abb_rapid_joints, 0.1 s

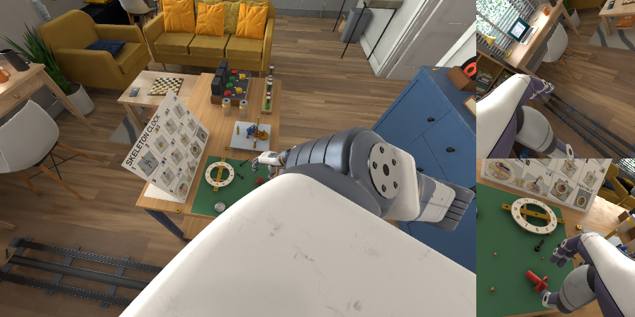R joints -53 36 26 110 72 -32 -26, 266 -440 76, 5 15 -99, 100 4 6, 46, tips 15 16 124, 23 77 126, 7 77 126, -10 40 66, -21 39 60. L joints 95 43 -68 113 68 -97 64, 539 151 523, 0 0 -100, -100 0 0, 96, tips 15 12 123, 21 -106 124, 4 -106 125, -13 -107 122, -28 -104 102. Torso joints 867. Base. Head -52 55. Camera 95 -57 768, 36 -45 -82, -78 -62 0
T_ROB_R: MoveAbsJ [-53.2,36.4,25.7,109.7,72.2,-31.6,-25.6], vmax, fine, tool0;
T_ROB_R: g_MoveTo 46.0;
T_ROB_R: Set_thumb [14.9,16.2,124.5];
T_ROB_R: Set_index [23.3,77.0,126.0];
T_ROB_R: Set_middle [6.6,77.5,125.5];
T_ROB_R: Set_ring [-9.8,40.2,66.2];
T_ROB_R: Set_little [-21.0,38.8,59.7];
T_ROB_L: MoveAbsJ [94.6,43.0,-68.1,112.7,68.1,-97.5,63.8], vmax, fine, tool0;
T_ROB_L: g_MoveTo 96.0;
T_ROB_L: Set_thumb [15.1,12.0,123.1];
T_ROB_L: Set_index [21.1,-105.6,124.2];
T_ROB_L: Set_middle [4.0,-106.2,125.3];
T_ROB_L: Set_ring [-12.5,-106.9,121.5];
T_ROB_L: Set_little [-28.1,-104.4,102.2];
Set_torso [867.1];
Set_base [0.0,0.0,0.0];
Set_head [-51.6,54.9];

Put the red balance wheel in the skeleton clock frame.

T_ROB_R: MoveAbsJ [-51.0,30.7,26.9,111.4,60.5,-34.2,-11.9], vmax, fine, tool0;
T_ROB_R: g_MoveTo 45.7;
T_ROB_R: Set_thumb [15.1,16.3,124.5];
T_ROB_R: Set_index [23.2,77.2,126.0];
T_ROB_R: Set_middle [6.5,77.5,125.5];
T_ROB_R: Set_ring [-9.8,39.9,66.6];
T_ROB_R: Set_little [-20.7,38.9,59.7];
